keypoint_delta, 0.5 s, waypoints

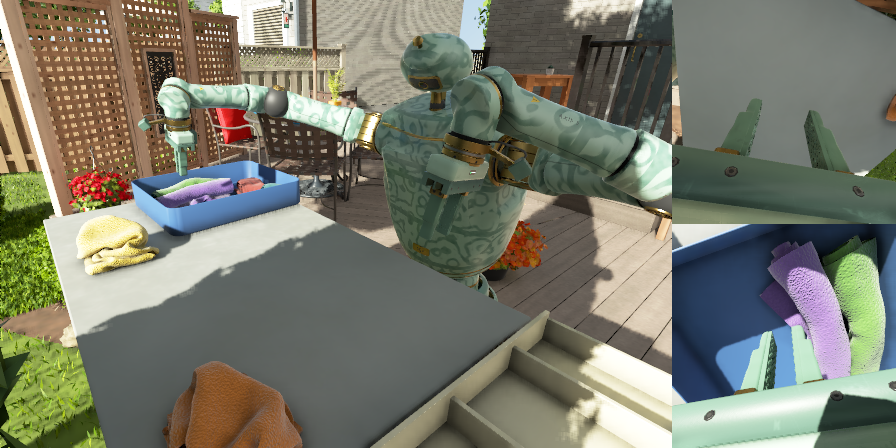R -446 300 1100, -11 99 10, -60 -14 79, 18. L 166 255 582, -22 98 0, -70 -16 -69, 45. Base. Camera 1232, 0 39 92, 100 -1 0

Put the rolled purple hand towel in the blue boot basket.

R494610506486496491505503462 L500500500 B500500500
